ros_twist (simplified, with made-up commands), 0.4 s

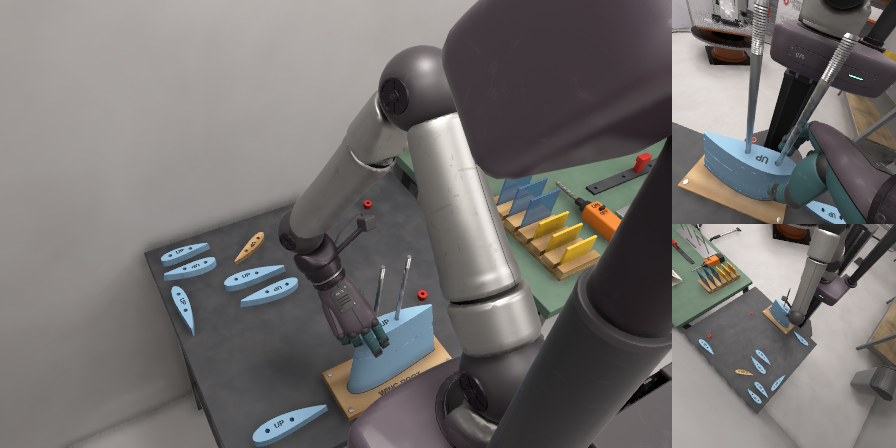R 326 9 197, -1 -34 -94, -100 4 0, 48, tips 15 15 124, 23 78 125, 6 78 126, -10 41 62, -21 39 56. Base. Camera -131 371 1041, 60 -37 -71, -48 -88 4

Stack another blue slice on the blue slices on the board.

twist: {linear: {x: -0.002, y: 0.081, z: 0.004}, angular: {x: 0.00, y: 0.00, z: 0.00}}
gripper: {position: 0.047}
thumb: {thumb_x: 0.000, thumb_y: 0.000, thumb_z: 0.000}
index: {index_x: 0.000, index_y: 0.000, index_z: 0.000}
middle: {middle_x: 0.000, middle_y: 0.000, middle_z: 0.000}
ring: {ring_x: 0.000, ring_y: 0.001, ring_z: 0.003}
little: {little_x: -0.001, little_y: -0.001, little_z: 0.003}
cmd_vel: {linear: {x: 0.000, y: 0.000}, angular: {z: 0.000}}
